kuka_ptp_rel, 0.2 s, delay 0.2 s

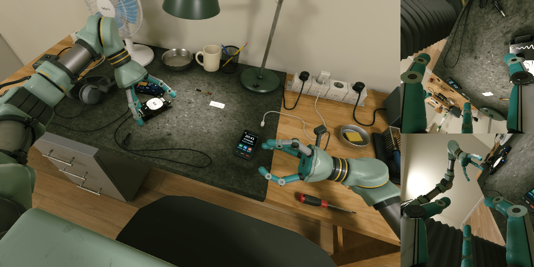R joints 28 36 -42 93 -66 69 -106, 438 -39 155, -6 100 0, 0 0 -100, 72, tips 0 -44 146, 38 22 146, -38 22 147. L joints 55 50 -41 75 -133 128 44, 506 343 136, -13 -46 -88, 29 83 -48, 142, tips 0 82 147, 71 -41 147, -71 -41 147. Torso joints 363. Camera 97 26 627, 58 20 -79, 33 -94 0

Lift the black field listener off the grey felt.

R: GRIP(72.2)
L: PTP_REL {A1 4.12, A2 -1.09, A3 -6.92, A4 -0.54, A5 -3.54, A6 -3.17, A7 -0.79}
